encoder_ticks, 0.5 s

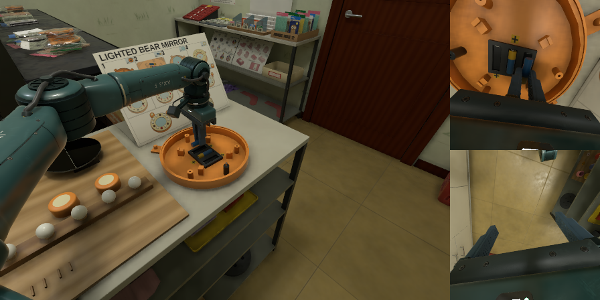R joints -9 116 23 121 -62 87 -143, 341 -338 207, 0 0 -100, 0 100 0, 110. L joints 89 30 -94 55 -88 86 -8, 608 260 50, 0 0 -100, 54 84 0, 13. Torso joints 311. Base. Head 17 39. Camera 111 25 449, 74 23 -63, 30 -96 0
1941,3364,2305,3420,1340,3038,423,110,3063,2389,973,2672,1047,3024,1958,13,311,0,0,2048,2244,2493

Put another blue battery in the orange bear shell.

1941,3364,2305,3420,1340,3038,422,110,3048,2388,973,2667,1045,3006,1953,7,311,0,0,2048,2243,2493
